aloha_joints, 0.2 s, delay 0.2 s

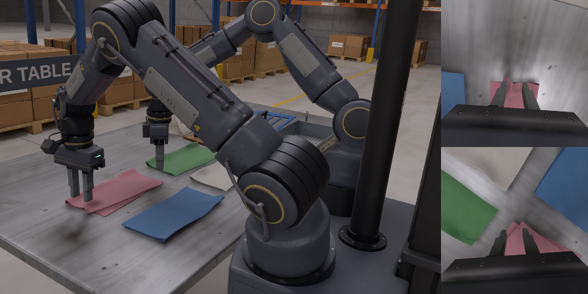R joints -14 53 2 79 -25 57 -8, 548 -78 62, 0 -1 -100, -63 78 0, 32. L joints -5 52 1 75 -25 57 -65, 576 168 50, 0 0 -100, 99 10 0, 30. Torso joints 540. Base. Camera -159 743 491, 50 -80 -33, -84 -54 5
[-0.079, 0.906, 0.009, 1.312, -0.431, 0.994, -1.135, 0.27, -0.247, 0.918, 0.030, 1.370, -0.439, 0.999, -0.146, 0.29, 0.540, 0.000, 0.000, 0.000]

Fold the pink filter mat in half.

[-0.091, 0.886, 0.005, 1.311, -0.420, 1.017, -1.105, 0.30, -0.233, 0.919, 0.049, 1.362, -0.454, 1.010, -0.229, 0.29, 0.540, 0.000, 0.000, 0.000]
